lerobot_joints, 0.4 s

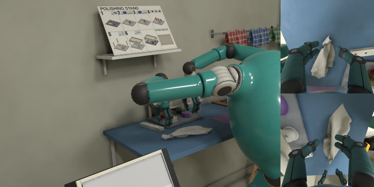R joints 123 25 -90 91 103 -75 -91, 417 90 122, -1 0 -100, -100 -1 1, 40, tips 0 -29 146, 12 28 147, -12 28 147. L joints 62 81 -40 123 -93 91 55, 403 293 89, -1 -1 -100, 100 -1 -1, 41, tips 0 30 146, 12 -29 147, -12 -29 146. Torso joints 427. Base. Camera -725 1092 558, 84 -50 -21, -52 -85 -7
{"right_j1.pos": 122.6, "right_j2.pos": 25.4, "right_j3.pos": -90.2, "right_j4.pos": 91.3, "right_j5.pos": 103.5, "right_j6.pos": -75.3, "right_j7.pos": -91.4, "right_grip.pos": 31, "right_thumb_x.pos": 0.0, "right_thumb_y.pos": -28.8, "right_thumb_z.pos": 145.6, "right_index_x.pos": 11.5, "right_index_y.pos": 28.0, "right_index_z.pos": 146.7, "right_middle_x.pos": -11.5, "right_middle_y.pos": 27.6, "right_middle_z.pos": 146.7, "left_j1.pos": 61.7, "left_j2.pos": 81.3, "left_j3.pos": -39.6, "left_j4.pos": 123.3, "left_j5.pos": -93.0, "left_j6.pos": 91.2, "left_j7.pos": 55.3, "left_grip.pos": 33, "left_thumb_x.pos": 0.0, "left_thumb_y.pos": 29.6, "left_thumb_z.pos": 145.8, "left_index_x.pos": 11.5, "left_index_y.pos": -28.6, "left_index_z.pos": 146.6, "left_middle_x.pos": -11.5, "left_middle_y.pos": -28.8, "left_middle_z.pos": 146.5, "t1.pos": 427.3, "forward.pos": 0.0, "left.pos": 0.0, "turn_left.pos": 0.0}

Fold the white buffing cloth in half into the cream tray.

{"right_j1.pos": 122.6, "right_j2.pos": 25.4, "right_j3.pos": -90.2, "right_j4.pos": 91.3, "right_j5.pos": 103.5, "right_j6.pos": -75.3, "right_j7.pos": -91.4, "right_grip.pos": 31, "right_thumb_x.pos": 0.0, "right_thumb_y.pos": -28.7, "right_thumb_z.pos": 146.1, "right_index_x.pos": 11.5, "right_index_y.pos": 28.4, "right_index_z.pos": 146.8, "right_middle_x.pos": -11.5, "right_middle_y.pos": 27.5, "right_middle_z.pos": 147.2, "left_j1.pos": 60.6, "left_j2.pos": 79.2, "left_j3.pos": -41.2, "left_j4.pos": 122.6, "left_j5.pos": -96.1, "left_j6.pos": 90.1, "left_j7.pos": 55.8, "left_grip.pos": 32, "left_thumb_x.pos": 0.0, "left_thumb_y.pos": 29.7, "left_thumb_z.pos": 145.8, "left_index_x.pos": 11.5, "left_index_y.pos": -29.0, "left_index_z.pos": 146.5, "left_middle_x.pos": -11.5, "left_middle_y.pos": -28.6, "left_middle_z.pos": 146.4, "t1.pos": 427.3, "forward.pos": 0.0, "left.pos": 0.0, "turn_left.pos": 0.0}
